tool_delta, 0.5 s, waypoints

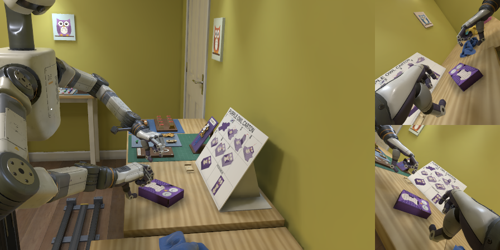R -127 500 962, 45 81 37, 63 -58 51, 40, tips 15 9 116, 15 84 116, 6 44 75, -10 40 66, -22 39 60. L -109 500 1208, 38 84 -38, -58 54 61, 40, tips 15 -9 116, 15 -85 116, 6 -44 75, -10 -40 66, -21 -39 59. Base. Camera 593, 1 28 96, 100 -3 0

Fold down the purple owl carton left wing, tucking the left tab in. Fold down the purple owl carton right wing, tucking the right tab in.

done
